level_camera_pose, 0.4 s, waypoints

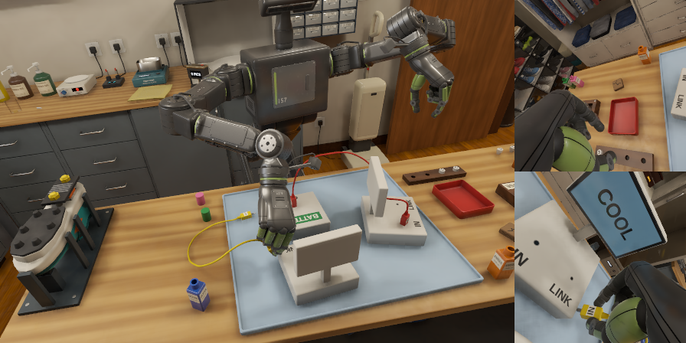R -12 535 473, -30 95 -8, 26 0 -97, 6, tips 15 32 124, 16 61 125, 7 44 68, -10 42 60, -22 41 54. L 406 373 755, 0 100 0, -66 0 75, 17, tips 15 -25 124, 15 -69 125, 6 -43 74, -10 -40 66, -22 -39 59. Base. Camera 612, -5 57 82, 100 9 0
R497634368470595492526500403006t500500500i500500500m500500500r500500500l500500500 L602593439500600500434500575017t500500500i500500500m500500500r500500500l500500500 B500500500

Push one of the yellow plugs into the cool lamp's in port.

R499633368480598495526500403000t500503500i500496499 Lt500501500i500500499l501500500
